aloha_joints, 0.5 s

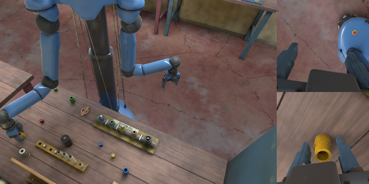R joints 37 15 84 0 -100 -144, 441 -484 30, 0 0 -100, 96 30 0, 51. L joints 85 -9 122 0 -113 -70, 105 500 80, 0 0 -100, 26 -97 0, 94. Torso joints 773. Base. Camera 986 176 1135, -61 7 -79, 7 100 3
[1.485, -0.161, 2.135, 0.003, -1.970, -1.220, 1.00, 0.641, 0.266, 1.474, 0.002, -1.744, -2.511, 0.55, 0.773, 0.000, 0.000, 0.000]

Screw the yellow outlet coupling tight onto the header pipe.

[1.485, -0.162, 2.135, 0.003, -1.970, -1.220, 1.00, 0.640, 0.265, 1.458, 0.002, -1.724, -2.511, 0.12, 0.773, 0.000, 0.000, 0.000]
